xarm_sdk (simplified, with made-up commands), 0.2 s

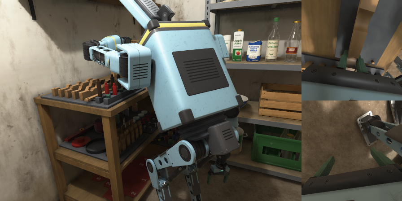R -26 -263 228, 6 13 -99, 31 94 15, 110. L 554 74 929, 0 1 -100, -84 -54 0, 24. Base. Camera -741 610 1172, 83 -46 -32, -50 -87 -4
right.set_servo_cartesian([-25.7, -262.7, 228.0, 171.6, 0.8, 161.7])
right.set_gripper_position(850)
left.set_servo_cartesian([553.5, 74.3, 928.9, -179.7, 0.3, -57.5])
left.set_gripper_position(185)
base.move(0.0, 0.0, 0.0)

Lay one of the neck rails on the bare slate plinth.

right.set_servo_cartesian([-26.0, -262.4, 228.0, 171.6, 0.8, 161.7])
left.set_servo_cartesian([540.8, 21.5, 929.9, -180.0, 0.1, -57.6])
left.set_gripper_position(10)
base.move(-0.2, 0.0, 0.0)
